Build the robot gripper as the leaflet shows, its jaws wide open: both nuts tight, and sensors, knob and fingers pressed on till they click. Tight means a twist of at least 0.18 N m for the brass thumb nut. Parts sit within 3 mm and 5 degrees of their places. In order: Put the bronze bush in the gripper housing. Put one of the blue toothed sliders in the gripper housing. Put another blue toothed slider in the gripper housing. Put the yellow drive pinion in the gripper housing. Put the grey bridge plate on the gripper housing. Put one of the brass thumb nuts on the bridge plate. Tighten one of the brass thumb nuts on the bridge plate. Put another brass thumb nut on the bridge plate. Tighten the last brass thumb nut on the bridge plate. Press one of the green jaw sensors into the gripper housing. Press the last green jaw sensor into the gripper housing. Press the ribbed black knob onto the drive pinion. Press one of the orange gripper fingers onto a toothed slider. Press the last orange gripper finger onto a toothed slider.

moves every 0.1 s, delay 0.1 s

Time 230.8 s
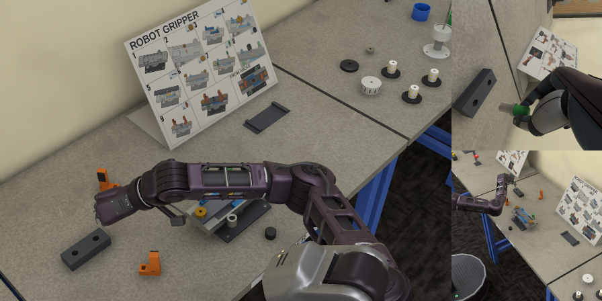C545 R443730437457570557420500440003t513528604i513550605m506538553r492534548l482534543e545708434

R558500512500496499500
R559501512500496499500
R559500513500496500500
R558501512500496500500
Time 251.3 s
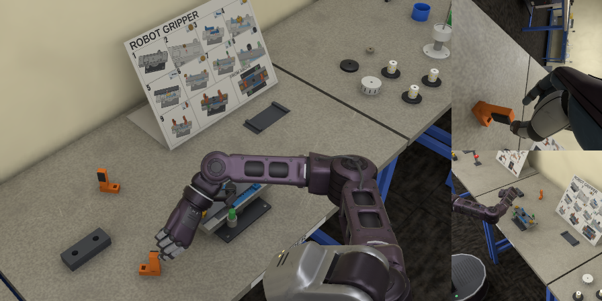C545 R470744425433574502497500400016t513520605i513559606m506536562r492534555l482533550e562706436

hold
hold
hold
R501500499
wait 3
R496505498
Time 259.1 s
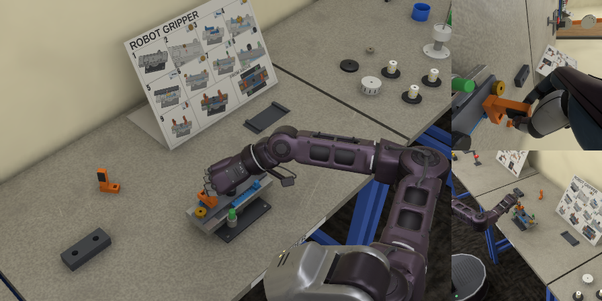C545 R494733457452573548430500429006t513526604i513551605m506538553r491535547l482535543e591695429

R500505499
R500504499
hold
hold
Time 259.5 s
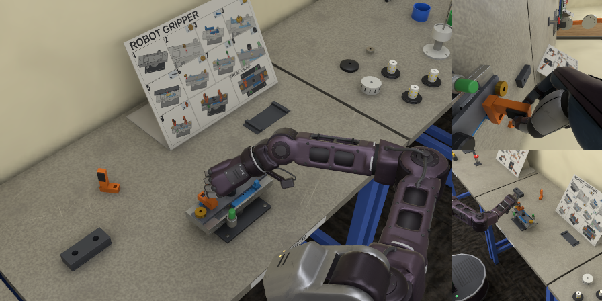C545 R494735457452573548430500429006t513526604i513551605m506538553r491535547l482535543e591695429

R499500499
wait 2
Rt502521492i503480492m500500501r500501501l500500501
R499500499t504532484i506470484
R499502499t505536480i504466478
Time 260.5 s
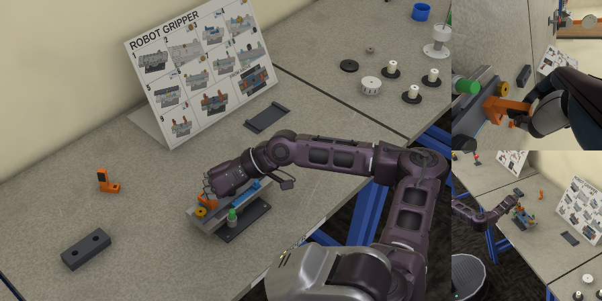C545 R494736457451573548430500429004t512528604i514550605m506538553r491536547l481535543e590696430

R495511504
R495511505
R495511504t506534481i508465478
hold
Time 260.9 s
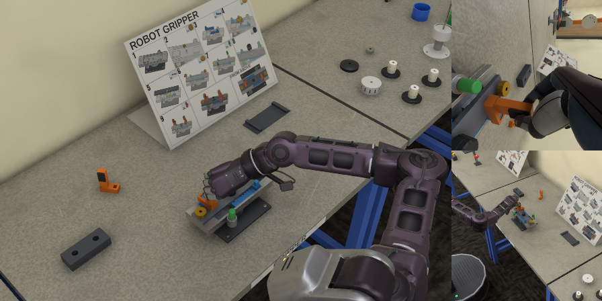C545 R493736458451572549429500429003t511528603i513551605m506538553r491536547l481535543e589696430

R496510503
R498506502
R499501501
R499498500
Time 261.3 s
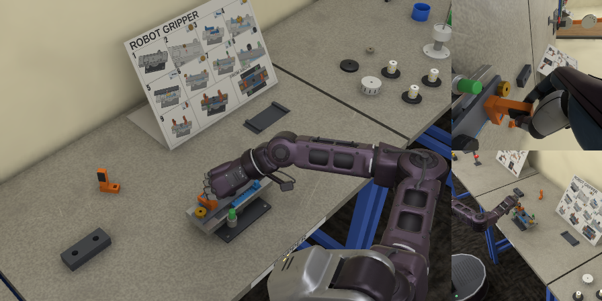C545 R494736457451572549429500429003t511528603i513551605m506538553r491536547l481535543e590696430

R499495500
hold
hold
hold
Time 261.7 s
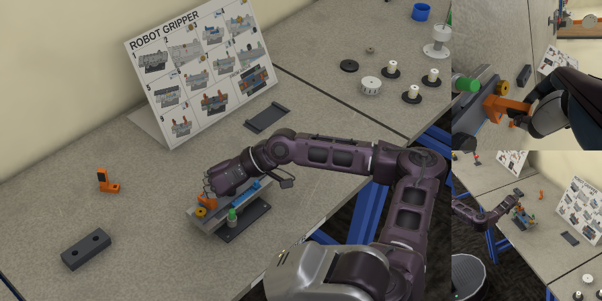C545 R493735458452573548430500429004t512528604i513550605m506538553r491536547l481535543e590696430

R500498497502500502500
R501500496503500504500
R502501496504500505500
R503501496504500505500
R502501497
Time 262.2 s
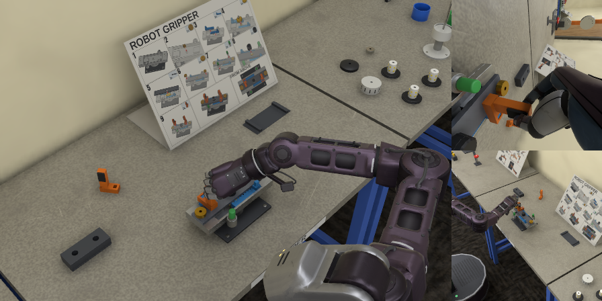C545 R494736457448569551430499429004t512528604i513550605m506538553r491536547l481535543e593696428

hold
hold
hold
hold
Rt502527488i505472485
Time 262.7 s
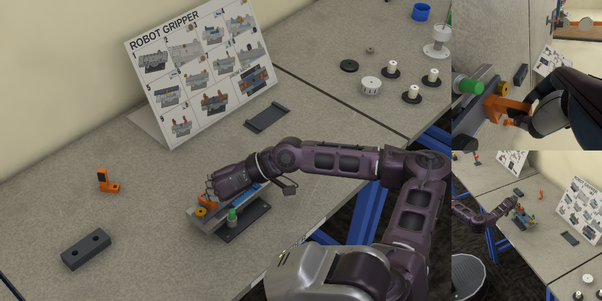C545 R494736457447567552430499429004t512528604i513550605m506538553r491536547l481535543e593696428

Rt501510497i502490497
R499499498t500499500i500501500
Rt500497500i499503500
Rt500496500i499505500
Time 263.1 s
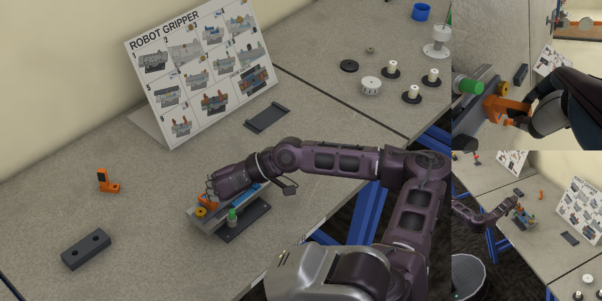C545 R494736457447567552430499429006t512526604i514551606m506538553r491536547l481535543e593696428

Rt500494500i499507500m500499504r500500503l500499503
Ri500505500m500500505r500499503
Rt501498501i500502500m499500505r500498506l501498505
Rm499500505r500500503l500500503
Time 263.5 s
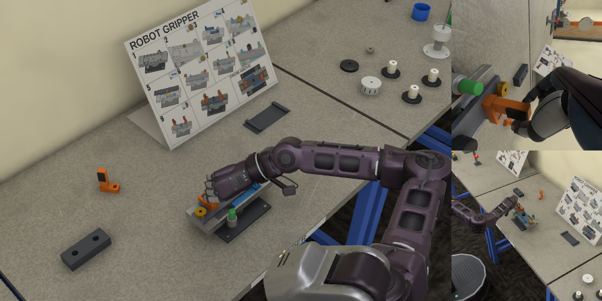C545 R494736457447567552430499429015t512520604i513558605m506537556r491535549l481534545e593696428

Rm500500504r500500503l500500501
Rm500500502l500500501
R499499499m500500502r500500502
R499498499
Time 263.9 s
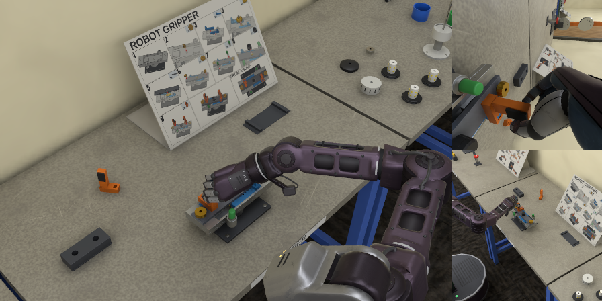C545 R494736457447567552430499429015t513520605i513559605m505537561r492535554l481533548e593696428

R499493498r500500501l501500501
R499487498
R500480499r500499501
R500476499l500500501
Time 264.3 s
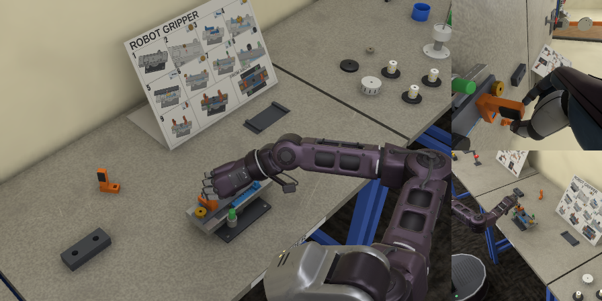C545 R494732457447567552430499429015t513520605i513559605m505537562r492534555l482533549e594695428

R500477499
R499482499
R499489499
hold
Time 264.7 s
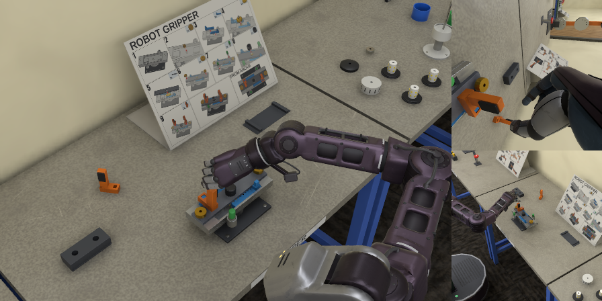C545 R494725457447567552430499429015t513520605i513559605m505537562r492534556l482533550e594693428

hold
hold
B501503500
B504512500
B508525500
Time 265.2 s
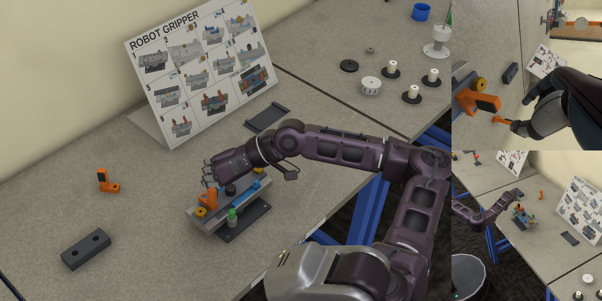C545 R494724457447567552430499429015t513520605i513559605m505537562r492534556l482533550e593693428

B513538500
B516548500
B519556500
B520560500
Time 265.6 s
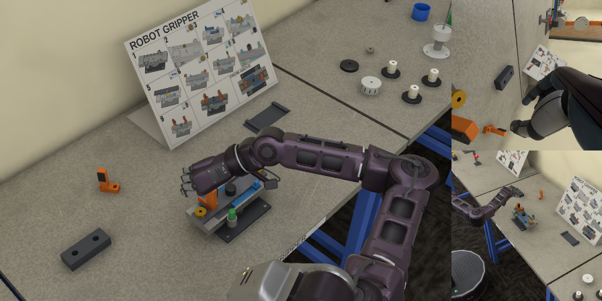C545 R478724448447567552430499429015t513520605i513559605m505537562r492534556l482533550e575693418

B520561500
B519558500
B518553501
B515545501
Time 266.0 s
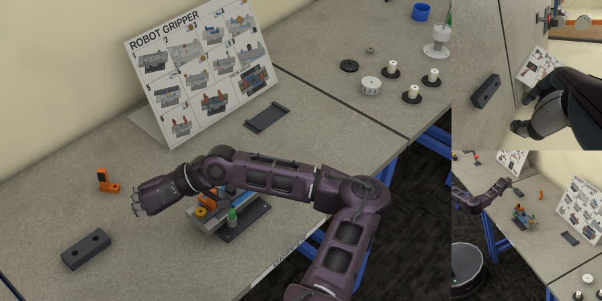C545 R457724436447567552430499429015t513520605i513559605m505537562r492534556l482533550e557693408

B512534500
B507520500
hold
hold
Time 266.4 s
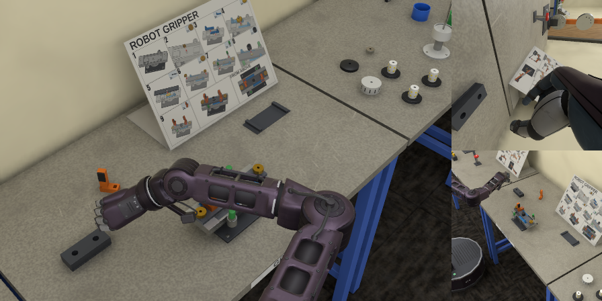C545 R443724429447567552430499429015t513520605i513559605m505537562r492534556l482533550e543693400

hold
hold
hold
hold
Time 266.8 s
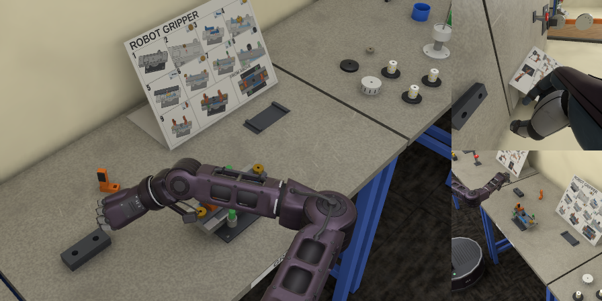C545 R444724429447567552430499429015t513520605i513559605m505537562r492534556l482533550e544693401

hold
hold
R497499504500503500500t500498500i500502500
R494499511500507500500
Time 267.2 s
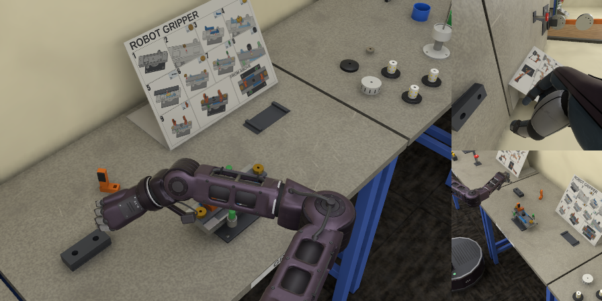C545 R444724429447567552430499429015t513520605i513559605m505537562r492534556l482533550e543693401

R490499520499512499500
R488498527498516499500
R486498532498519498500
R486498534499520499500
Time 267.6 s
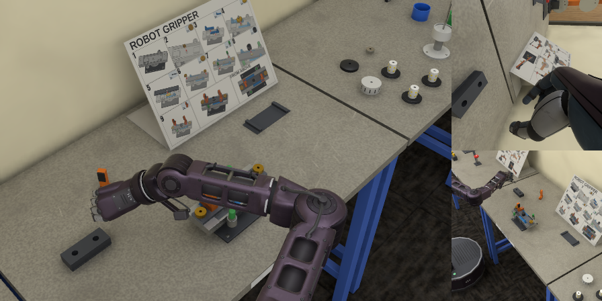C545 R441724436455568557421499439018t513518605i513560606m505537562r492534556l482533550e539694403

R485498535499521499500
R485498535499521499500
R485498535499521499500
R485498535499521499500
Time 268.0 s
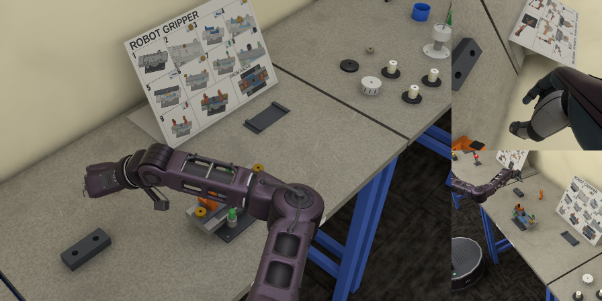C545 R435723452475571566406499466018t513518605i513560606m505537562r492534556l482533550e526695407

R485499535498521499500
R485499536498521499500
R485501536498521499500e461498503
R486505534499520500500e460499502
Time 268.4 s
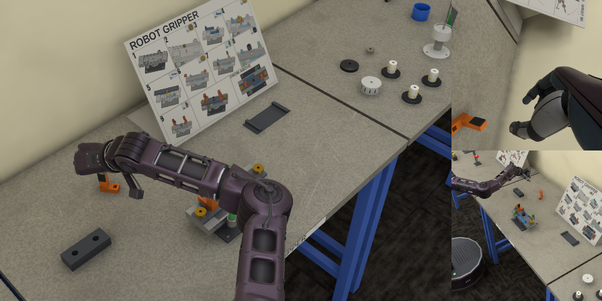C545 R431724465492573568401500489018t513518605i513560606m505537562r492534556l482533550e516695409

R489515529500517500500e465502500
R492527522500513499500
R496535514
R499538506500503500500
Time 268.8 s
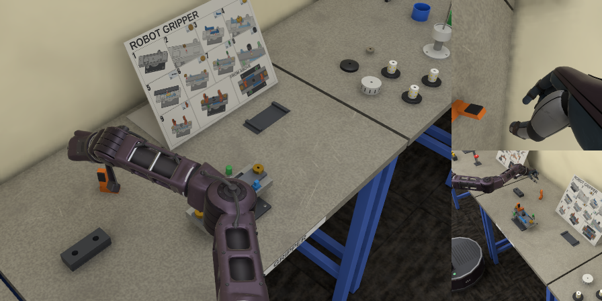C545 R427729477508574566401500512018t513518605i513560606m505537562r492534556l482533550e502696409

R501534502
R501525500
R500513499
hold
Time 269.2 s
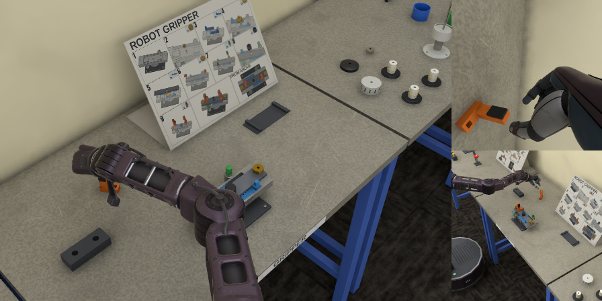C545 R427743479510575566401500515018t513518605i513560606m505537562r492534556l482533550e498702408

hold
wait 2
R501499499
hold
hold
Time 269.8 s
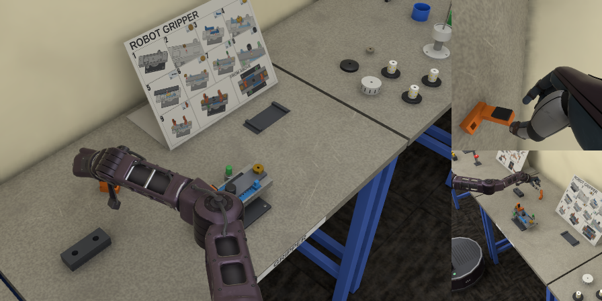C545 R427744479510574566401500515018t513518605i513560606m505537562r492534556l482533550e498702408

hold
R501504502
R502510506
R502515509
R501514509
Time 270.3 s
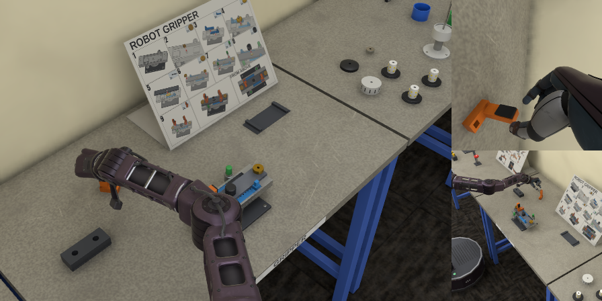C545 R427747482510574566401500515018t513518605i513560606m505537562r492534556l482533550e496704408

R501512507
R501508504
R501504502
hold
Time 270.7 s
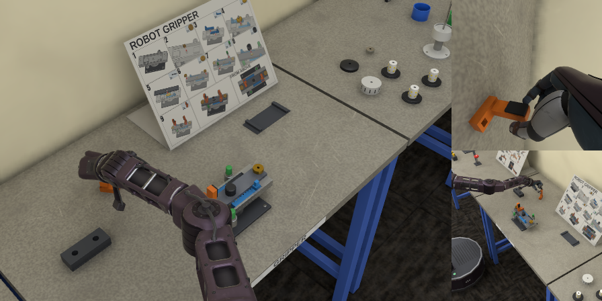C545 R428751484510574566401500515018t513518605i513560606m505537562r492534556l482533550e493706407

hold
R500499498
hold
Rt500507500i500495500
hold
Rt500507500i500494500
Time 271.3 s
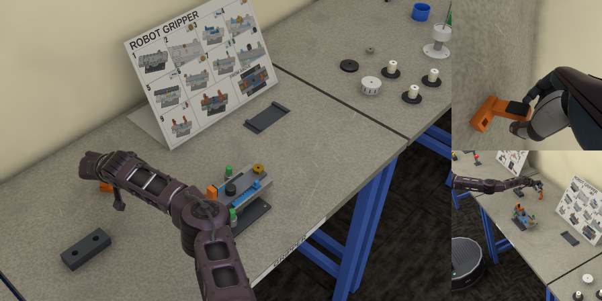C545 R428751484510574566401500515013t513521605i513558606m505537562r492534556l482533550e493706407

Rt500506500i500494500
Ri500494500
Rt500505498i500495498
Rt501510497i501491497m500500498r500500498l501500498
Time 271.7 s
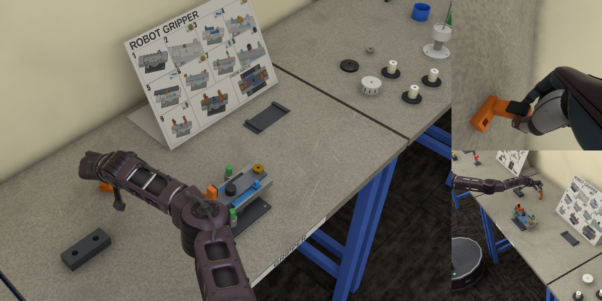C545 R428751484510574566401500515008t513525606i513555606m505537562r492534556l482533550e493706407

Rt501514495i502488496m500500497
Rr500500497
Rt501514496i502487496m500500497l500500498
Rt501513496r500500498
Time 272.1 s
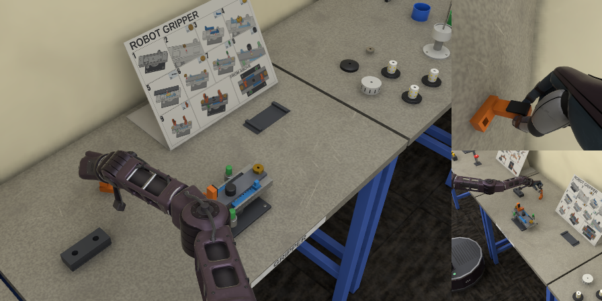C545 R428751484510574566401500515006t513527605i513554606m505537559r492534553l482533548e493706407

Rm500500497r500500498l500500498
hold
R500498498m500500497r500500498l500501498
R500492498
R500484499m500500498r500500498l500501498
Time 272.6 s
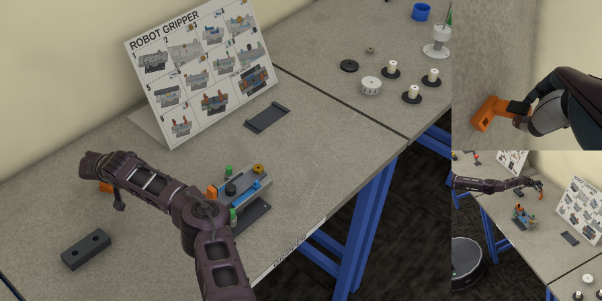C545 R428751484510574566401500515007t513526605i513554605m506537555r492533550l482534545e493705407

R500471499
R500459498m500501498r500501498
R500449498
R501443498
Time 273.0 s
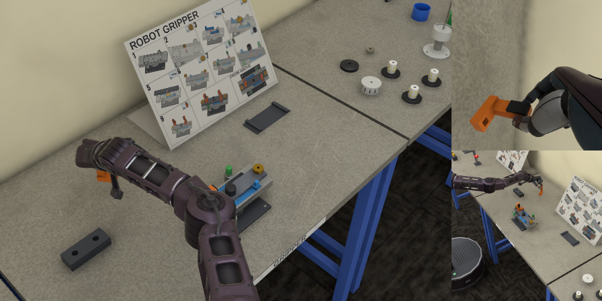C545 R428739484510574566401500515007t513526605i513554605m506538553r492534548l482535543e495701408

R503440498e504472503
R510442498500502500500e510472503
R525455497500505500500e523477503
R541470496500509500500e539488502
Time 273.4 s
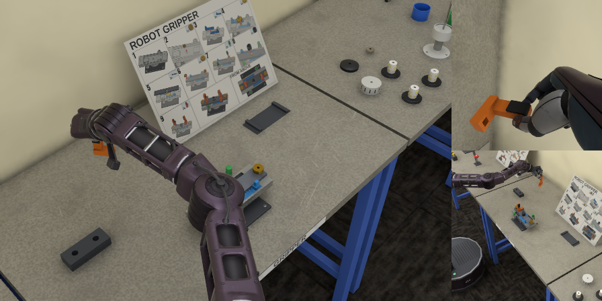C545 R430717484511574566401500516007t513526605i513554605m506538552r492534548l482535543e497691409

R554484496500511500500e550495500
R558494495500512500500
R558499495500513500500
R557500495500513500500
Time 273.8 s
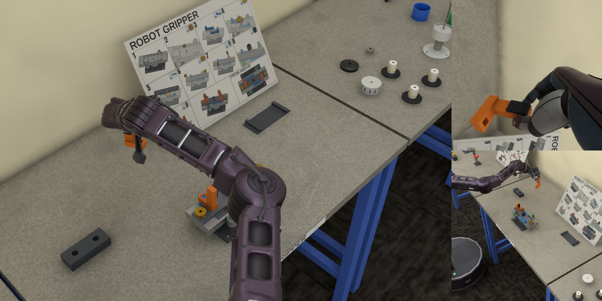C545 R454712483522574564405500532007t513526605i513554605m506538552r492534548l482535543e519688409

R558500495500513500500
R558500495500512499500
R558500495500512499500
R558499495499512500500
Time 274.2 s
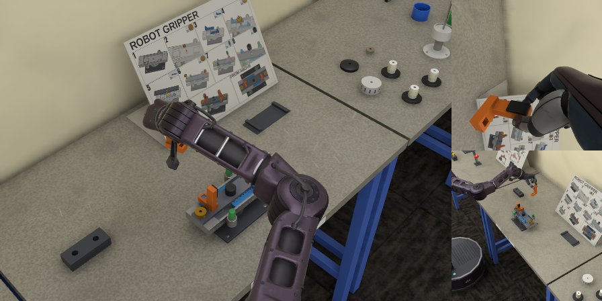C545 R477712481532574559412500548007t513526605i513554605m506538552r492534548l482535543e535689405

R558499495499513500500
R558499496500513500500
R558500496500513499500
R556503496500512500500
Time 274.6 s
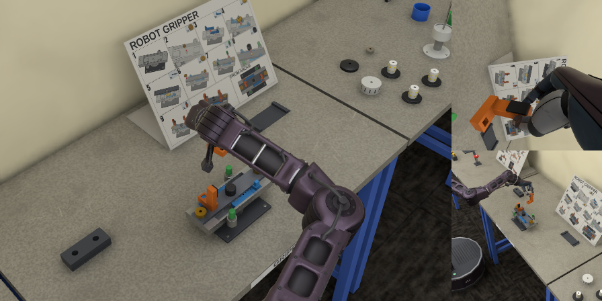C545 R497712480540574554420500560007t513526605i513554605m506538552r492534548l482535543e545689400

R545512496500510500500
R532524497500507500500
R517534498
R506538499
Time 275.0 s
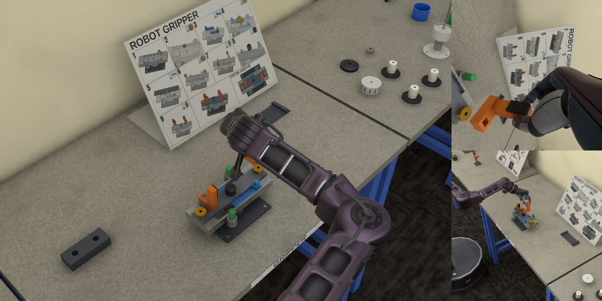C545 R514718478546574548428500570007t513526605i513554605m506538552r492534548l482535543e555689393

R500533499
R499524499
R499513499500501500500
Rt500513496r500501499
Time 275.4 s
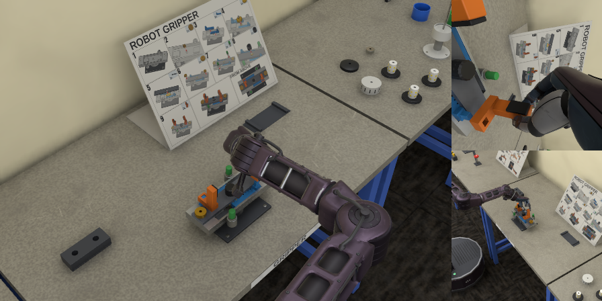C545 R515730478547574548429500570007t513526605i513554605m506538552r492534548l482535543e556690392

R499500499500500500500
hold
hold
R499501498500499501500
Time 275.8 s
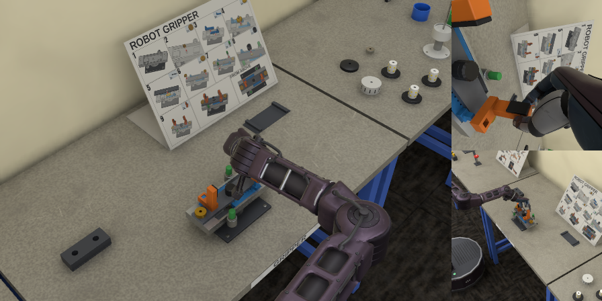C545 R515731478547574548429500570007t512527605i513554605m506538552r492535547l482535543e556690392

R498503498501499502500
R498503498
R499502499
R500501499
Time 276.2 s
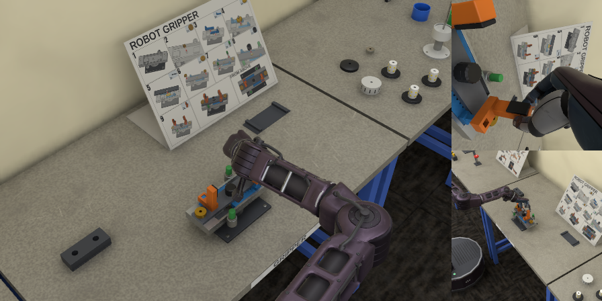C545 R514732478545575549428498569007t512527605i513554605m506538552r492535547l482535543e556690392

R500501499
R499502499
R499503499
hold
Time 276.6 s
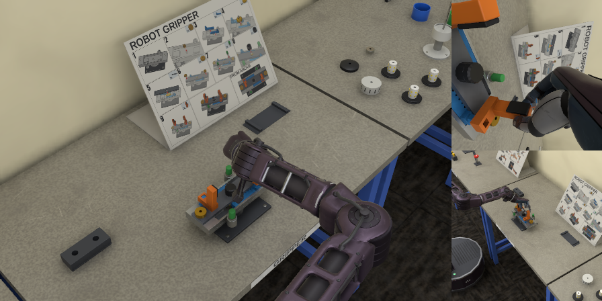C545 R514733478545575549428498569007t512527605i513554605m506538552r492535547l482535543e556690392

hold
hold
R499501499
R499503499
R499504499
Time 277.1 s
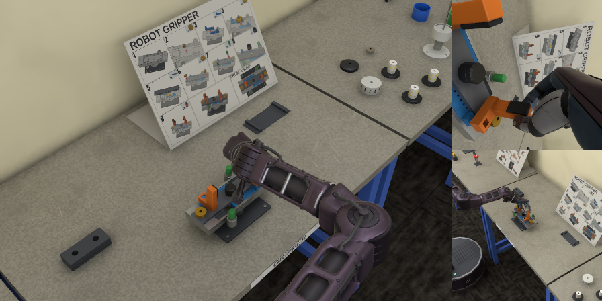C545 R514734478545575549428498569007t512527605i513554605m506538552r492535547l482535543e556690392

R500503499
R500502499
hold
R499500499
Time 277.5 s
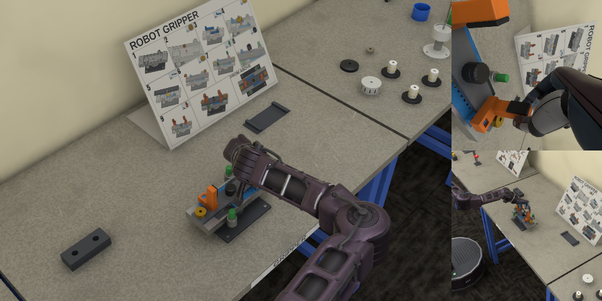C545 R515735478545575549428498569007t512527605i513554605m506538552r492535547l482535543e556690392

hold
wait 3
R498500499
hold
hold
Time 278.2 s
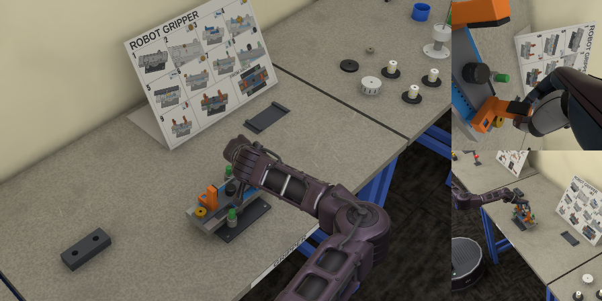C545 R514735478545575549428498569007t512527605i513554605m506538552r492535547l482535543e556690392

hold
Rt503522492i504478491m500499501r500501501
R500500499t505533483i507467482
R501502498t506537479i508464478m500500501
R501504498r499500499
R502506497t506536480i508464478m500501500
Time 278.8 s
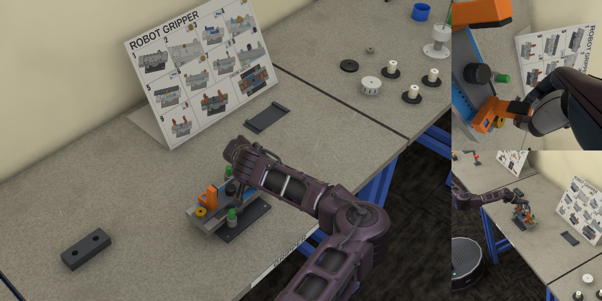C545 R514736478545575549428498569005t512528604i513554605m506538553r492536548l482535543e556690392

R503508496
R504509496t507533482m500500499
R504510496
R504510497t508529484i509459477
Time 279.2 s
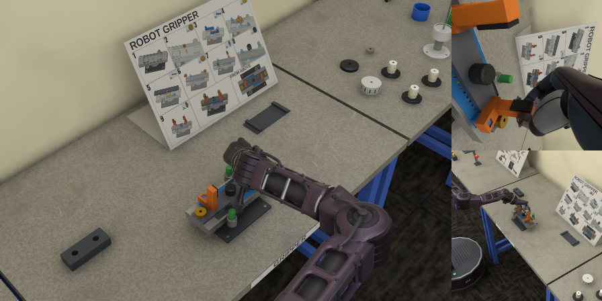C545 R515736477544574550428497569003t510533603i512558606m506538553r491536547l482535543e557690392

Rt508531482i509459478
hold
R502507499
R500503501
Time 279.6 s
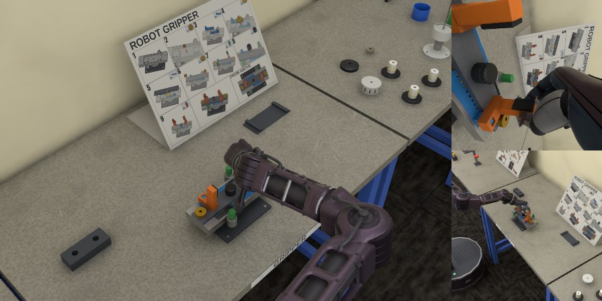C545 R515737477544574550428496569002t508535602i512560606m506538552r491536547l482535543e557690392

R499499502
R499495502
R499493501
R499494500
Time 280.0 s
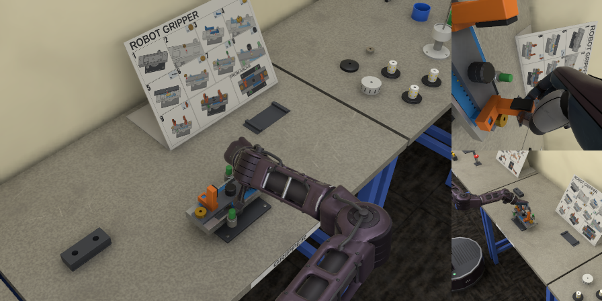C545 R515736478545575549428498569002t511534603i512560606m506538552r491536547l482535543e557690392

hold
hold
Rt505530481l500500499
hold
